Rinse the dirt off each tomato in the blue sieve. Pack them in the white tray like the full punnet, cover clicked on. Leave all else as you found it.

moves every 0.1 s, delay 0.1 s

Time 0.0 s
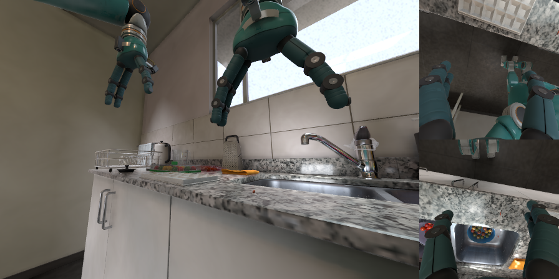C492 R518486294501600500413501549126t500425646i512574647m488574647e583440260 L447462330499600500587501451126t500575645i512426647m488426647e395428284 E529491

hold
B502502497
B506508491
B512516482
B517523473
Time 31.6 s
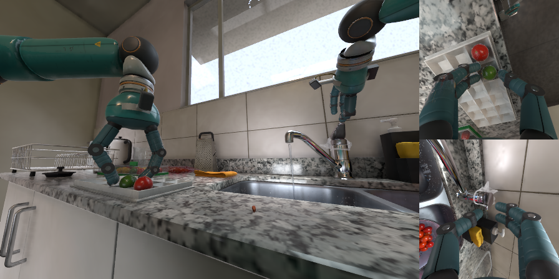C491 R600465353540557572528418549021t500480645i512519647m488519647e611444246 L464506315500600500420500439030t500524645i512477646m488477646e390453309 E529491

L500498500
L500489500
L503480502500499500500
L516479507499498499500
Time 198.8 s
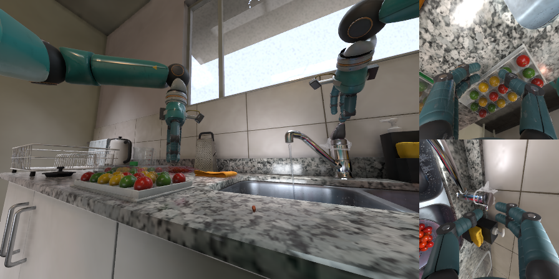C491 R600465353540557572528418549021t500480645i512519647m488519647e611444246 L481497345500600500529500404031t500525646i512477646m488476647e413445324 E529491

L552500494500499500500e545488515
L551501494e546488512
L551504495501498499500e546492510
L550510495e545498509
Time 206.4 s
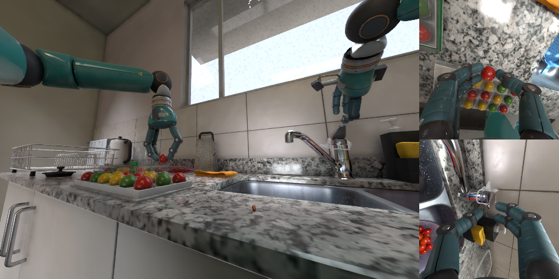C491 R597466347542550576525413543021t500480645i512519647m488517646e615445241 L463496355510600500598491480021t500519645i512482646m488481647e397451315 E529491

R483480471 L452506498499488506500
R487484476 L463509498500491505500
R490489482499500500500 L476509499500494504500
R495493490 L488506500500496502500
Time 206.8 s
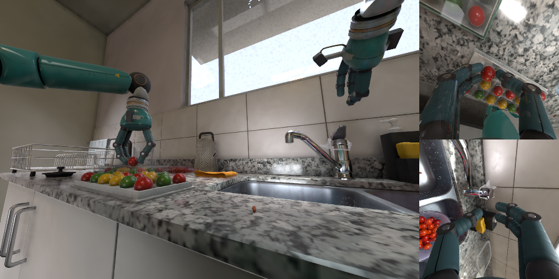C491 R590458335542550576524413543021t500480645i512519647m488518646e615440235 L443498354502600501600498497021t500519645i512482646m488481647e387455306 E529491

L496502500
hold
hold
hold
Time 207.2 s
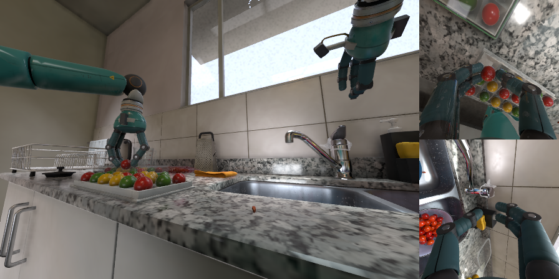C491 R588456332542550575524413544021t500480645i512519647m488518646e615438234 L440500354500600501600500501021t500519645i512482646m488481647e386456304 E529491

L499505500
L498511501
L497514501t500496499i500502500m500506498
L498512501499501500500t500497499i500501500m500504499
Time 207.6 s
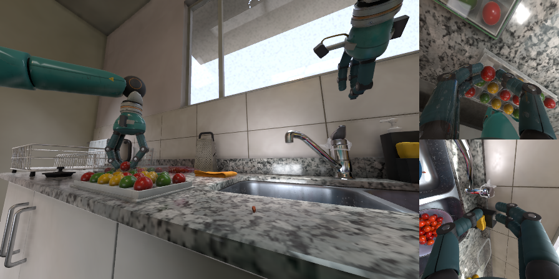C491 R588456332542550575524413544021t500480645i512519647m488518646e615438234 L439502354500600501600500501021t500519645i512482646m488481647e386456304 E529491

L499508500t500499500m500502500
L500504500500500500500t500501500i500499500m500499500
L500502500t500502500i500498500m500498500
Lt500503500i500496500m500496500
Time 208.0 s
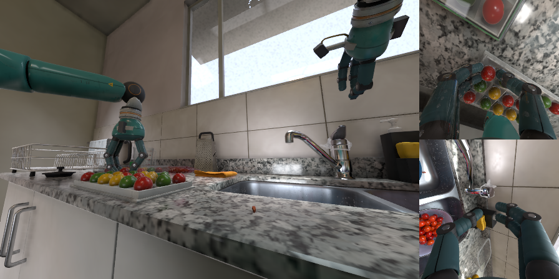C491 R588456332542550575524414544021t500480645i512519647m488518646e615438234 L439506354500600500600500500023t500521646i512481647m488480647e385456304 E529491

Lt500503500
hold
Li500498500
Lt500501500m500500499
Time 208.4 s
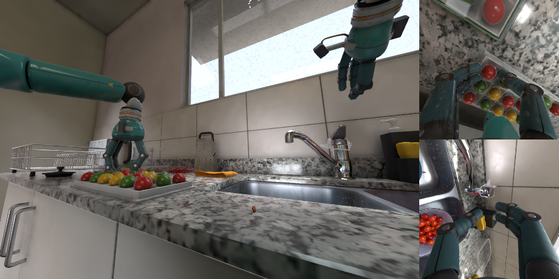C491 R588456332542550575524414544021t500480645i512519647m488518646e615438234 L439506354500600500600500500029t500523646i512478647m488477647e385456304 E529491

E496500
Li500499500 E480503
E451507
E417512
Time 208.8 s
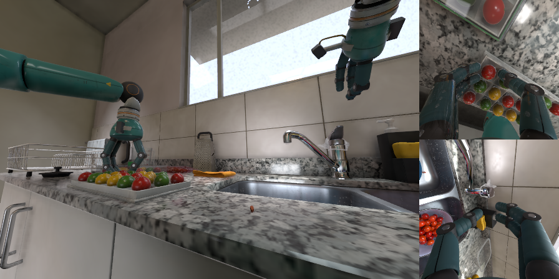C491 R587456333542550576524413544021t500480645i512519647m488518646e615438235 L438506354500600500600500501030t500524646i512477647m488477647e385456303 E528491

E386516
E365519
E355520
E359520
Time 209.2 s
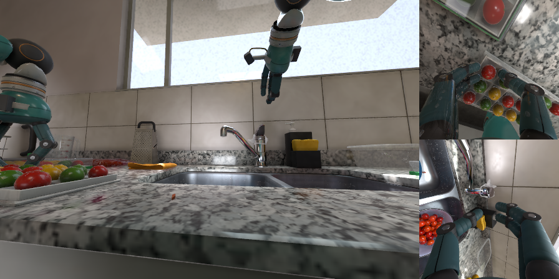C493 R544452355511550586506413550021t500480645i512519647m488518646e606434274 L398502319500600500593500537031t500524646i512477647m488477646e367452252 E499495

E376517
E403514
E439509
hold
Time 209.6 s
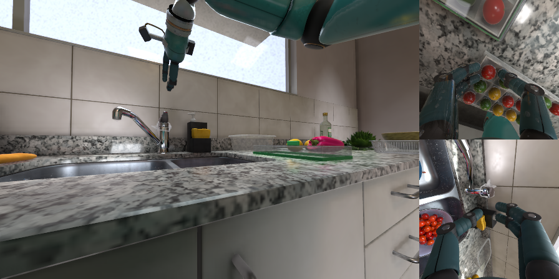C498 R468453358463550578479413545021t500480645i512519647m488518646e564436323 L364503249500600500558500581031t500524646i512477647m488477646e374454177 E472499

hold
hold
hold
hold
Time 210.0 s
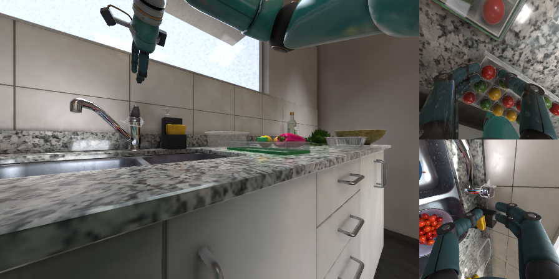C500 R446453353451550572472413541021t500480645i512519647m488518646e546435333 L361502229500600500544500590031t500524646i512477647m488477646e382453158 E466500

hold
R507502501498503501500t500498500i500502500m500503500 L500491500
R516505503495507501500 L500481500
R525508506492510502500m500502500 L500471500
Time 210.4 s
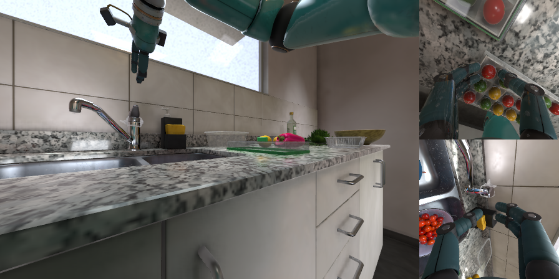C500 R448453353453551572474414544023t500479645i512520647m488520647e547435333 L361500228500600500544500590031t500524646i512477647m488477646e382453158 E466500

R530509507490513502500 L500467500
R533509508489514502500e518500499 L500471501
R533510508489514503500e519500498 L500479501
R534510508489515503500 L500489500
